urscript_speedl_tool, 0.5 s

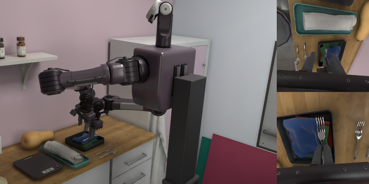R -234 756 1646, -14 99 10, 77 17 -61, 5. L -258 634 1501, -16 92 35, -74 -35 58, 40. Base. Camera 1708, 2 27 96, 100 -6 0

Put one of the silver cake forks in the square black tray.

speedl(in_tool([-0.005, -0.088, 0.013, 0.01, 0.01, -0.04]), a=5) # right
rq_move(244) # right
speedl(in_tool([0.000, 0.000, 0.000, 0.00, 0.00, 0.00]), a=5) # left
rq_move(163) # left
set_base([0.000, 0.000, 0.000])
